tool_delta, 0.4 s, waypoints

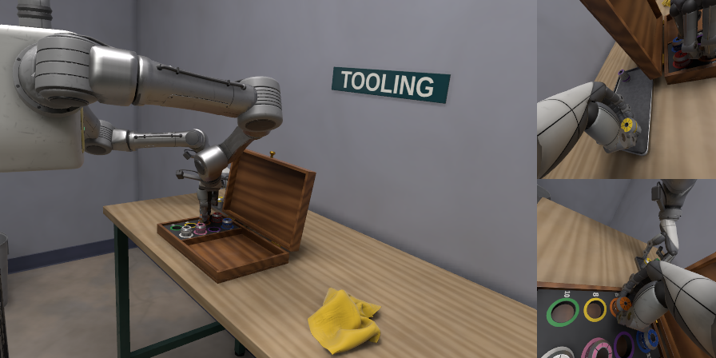R -173 485 1309, 0 100 0, -7 0 100, 24, tips 15 29 134, 26 69 136, 7 69 136, -11 47 60. L -148 493 1526, 0 100 0, -95 0 31, 26, tips 15 -28 134, 26 -70 135, 6 -71 135, -11 -43 71. Base. Camera 534, 2 26 97, 100 -7 0

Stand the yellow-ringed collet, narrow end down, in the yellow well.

R500500501500500500485t502521494i498487496m500491496r500499501 L500500499500500500483t503468489i498517496m499515494r500500495 B500500500
